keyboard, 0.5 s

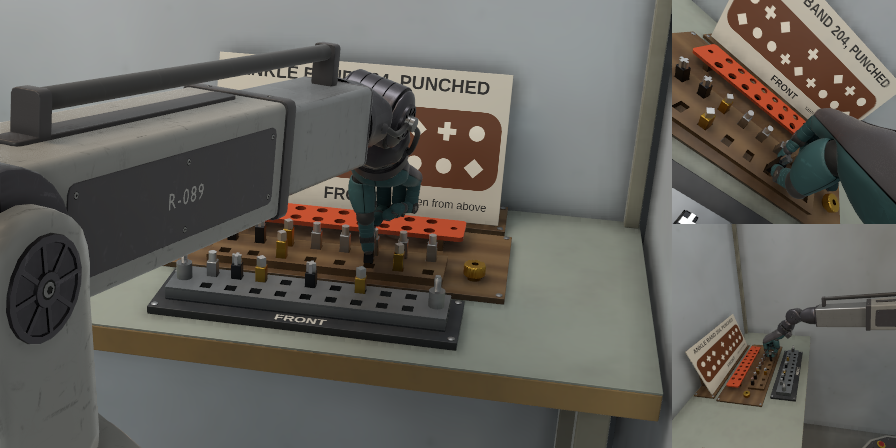R 56 559 1216, 0 100 0, 19 0 98, 0, tips 16 41 122, 16 63 122, 6 36 84, -8 30 74, -17 31 65. Base. Camera 604, 1 41 91, 100 -3 0

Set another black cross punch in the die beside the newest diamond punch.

> d11 r50 s60 i1 e1 middle 1 0 -3 ring 0 -1 -5 little 0 -1 -5
